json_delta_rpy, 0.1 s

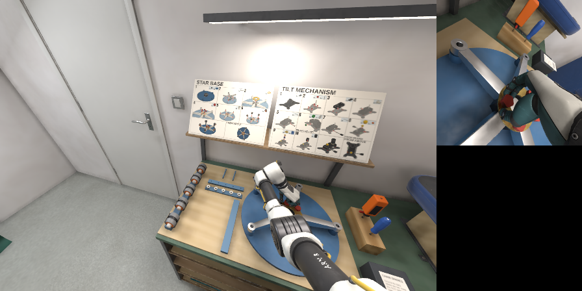R 470 -478 112, 0 1 -100, -58 -82 -1, 27, tips 15 25 124, 24 67 125, 6 68 125, -10 43 56, -22 42 51. Base. Head -13 35. Camera 79 -24 817, 79 -18 -58, -22 -98 0

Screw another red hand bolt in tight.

{"arm": {"rotation": {"roll": 0.0, "pitch": -0.2, "yaw": 8.0}, "middle": {"middle_x": -1.0, "middle_y": -1.0, "middle_z": -1.0}}}
